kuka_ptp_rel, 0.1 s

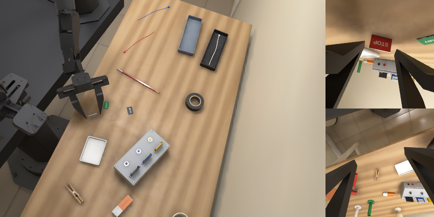R joints 61 16 70 0 96 60, 270 -93 200, -2 -3 -100, -1 100 -3, 66. L joints 58 17 119 -103 13 114, 359 70 25, 56 -49 -67, 67 74 2, 42. Camera 613 -178 810, -8 42 -90, 90 43 12

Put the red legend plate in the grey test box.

L: PTP_REL {A1 0.00, A2 0.00, A3 0.00, A4 0.06, A5 0.04, A6 0.00}
L: GRIP(34.6)
